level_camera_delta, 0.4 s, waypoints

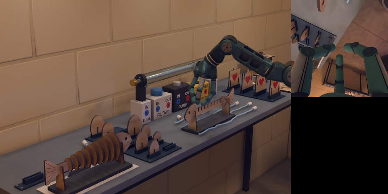R 205 542 1757, -24 94 -24, 71 0 -71, 22, tips 0 -20 152, 17 10 152, -16 9 152. Base. Camera 711, 0 29 96, 100 0 0

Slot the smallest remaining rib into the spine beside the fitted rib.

R474500448500474500500t500500500i500500500m500500500 B501500500
